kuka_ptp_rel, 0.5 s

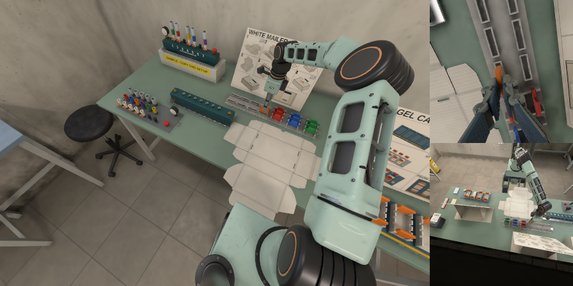R joints -3 63 35 65 -36 62 -50, 623 227 70, 0 0 -100, 100 -1 0, 7. Torso joints 402. Base. Camera -20 168 702, 45 25 -86, 48 -88 0

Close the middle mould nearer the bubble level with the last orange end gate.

PTP_REL {A1 12.40, A2 -12.06, A3 1.89, A4 18.41, A5 1.53, A6 -4.59, A7 -3.11}
GRIP(0.0)
